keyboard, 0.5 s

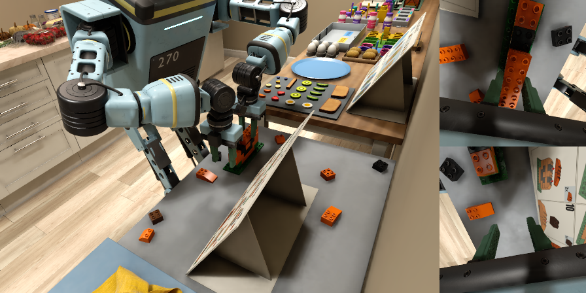R -29 539 685, 1 100 0, 85 -1 -53, 48. L 55 566 865, -1 100 0, -84 -1 54, 31. Base. Camera 652, -4 58 81, 100 8 0

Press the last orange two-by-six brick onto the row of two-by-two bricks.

L> f15 x30
